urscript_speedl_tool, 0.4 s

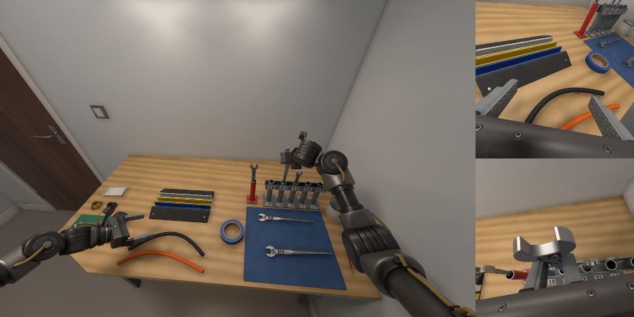R 229 499 592, 0 72 70, 100 -1 1, 21. L -374 654 365, 66 53 53, 66 -9 -74, 110. Base. Camera 789, 0 64 77, 100 0 0

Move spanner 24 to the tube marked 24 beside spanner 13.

speedl(in_tool([-0.087, 0.000, 0.089, 0.00, 0.00, 0.00]), a=5) # right
rq_move(255) # right
speedl(in_tool([0.000, 0.000, 0.000, 0.00, 0.00, 0.00]), a=5) # left
rq_move(0) # left
set_base([0.000, 0.000, 0.000])
